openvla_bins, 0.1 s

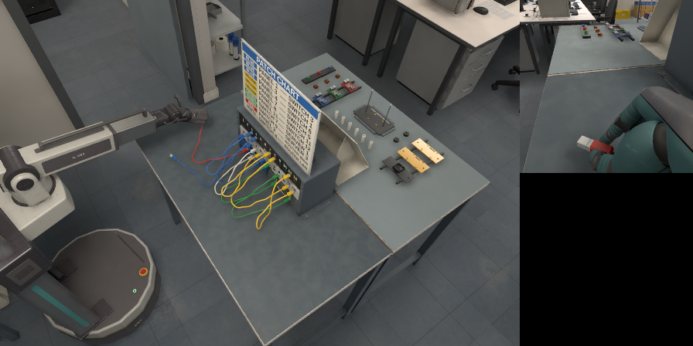R -291 -288 1883, -5 0 100, 100 -5 5, 0, tips 18 41 122, 15 64 123, 7 32 73, -8 28 64, -17 31 57. Base. Camera 1400, 0 -59 -80

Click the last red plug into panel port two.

129 129 119 127 132 133 0 128 128 128 128 128 128 128 128 127 128 128 128 128 128 128 128 128 128
